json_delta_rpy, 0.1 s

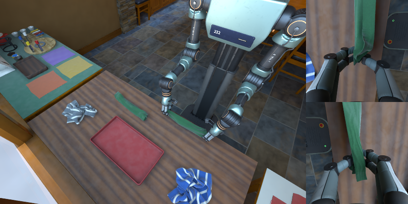R 451 -142 830, 17 26 -95, 98 -1 17, 0, tips 0 -8 144, 12 10 145, -12 9 145. L 456 155 830, 17 -25 -95, -98 1 -18, 0, tips 0 7 144, 12 -9 146, -12 -8 146. Base. Camera 998 148 1724, -49 -38 -78, -61 79 0

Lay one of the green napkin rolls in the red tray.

{"right": {"position": {"x": 2.5, "y": -0.4, "z": 2.7}, "rotation": {"roll": 0.0, "pitch": -0.7, "yaw": 0.0}}, "left": {"position": {"x": 2.6, "y": -0.1, "z": 2.5}, "rotation": {"roll": 0.0, "pitch": -0.7, "yaw": 0.0}}}
